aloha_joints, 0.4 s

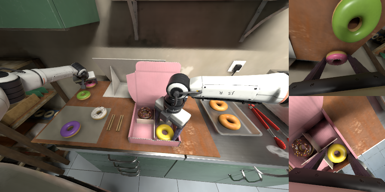R joints 100 15 -104 100 -82 77 -63, 402 -10 54, 0 0 -100, -55 -83 0, 93. L joints 87 54 -109 51 -112 44 -124, 660 628 32, 49 42 -77, -66 75 0, 88. Torso joints 377. Base. Head 16 42. Camera 151 23 482, 72 20 -67, 27 -96 0
[1.525, 0.936, -1.903, 0.896, -1.946, 0.769, -2.163, 0.69, 1.745, 0.253, -1.821, 1.754, -1.436, 1.336, -1.091, 0.73, 0.377, 0.000, 0.000, 0.000, 0.275, 0.732]

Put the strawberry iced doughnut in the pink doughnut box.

[1.644, 1.038, -1.896, 1.104, -1.987, 0.906, -2.120, 0.67, 1.877, 0.357, -1.751, 1.841, -1.356, 1.420, -0.898, 0.73, 0.377, 0.000, 0.000, 0.000, 0.273, 0.733]
